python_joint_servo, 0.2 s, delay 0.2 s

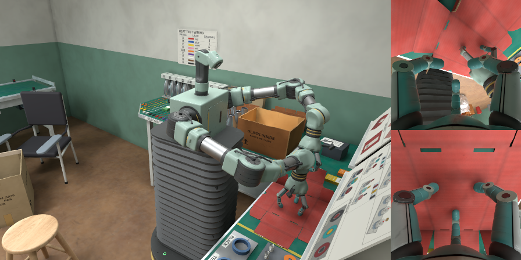R joints 81 17 -93 85 -130 101 73, 526 -48 16, 0 0 -100, -81 58 0, 74, tips 0 -45 146, 40 23 145, -38 22 145. L joints 106 24 -108 89 -92 82 2, 529 61 156, -2 -20 -98, 82 -56 10, 49, tips 0 32 133, 28 -16 134, -28 -16 134. Torso joints 280. Base. Camera 650 -1070 801, -48 77 -41, 85 53 1
right.servo_j([1.413, 0.296, -1.616, 1.475, -2.260, 1.762, 1.271])
right.gripper.move(0.074)
right.move_thumb(0.000, -0.045, 0.146)
right.move_index(0.040, 0.023, 0.145)
right.move_middle(-0.038, 0.022, 0.145)
left.servo_j([1.850, 0.412, -1.879, 1.557, -1.606, 1.438, 0.034])
left.gripper.move(0.049)
left.move_thumb(0.000, 0.032, 0.133)
left.move_index(0.028, -0.016, 0.134)
left.move_middle(-0.028, -0.016, 0.134)
torso.move(0.280)
base.move(0.000, 0.000, 0.000)

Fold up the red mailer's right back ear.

right.servo_j([1.432, 0.460, -1.530, 1.496, -2.232, 1.809, 1.460])
right.gripper.move(0.009)
right.move_thumb(0.000, -0.019, 0.137)
right.move_index(0.008, 0.004, 0.132)
right.move_middle(-0.008, 0.005, 0.133)
left.servo_j([1.858, 0.290, -1.914, 1.539, -1.688, 1.466, 0.692])
left.gripper.move(0.079)
left.move_thumb(0.000, 0.046, 0.146)
left.move_index(0.042, -0.024, 0.146)
left.move_middle(-0.041, -0.023, 0.146)
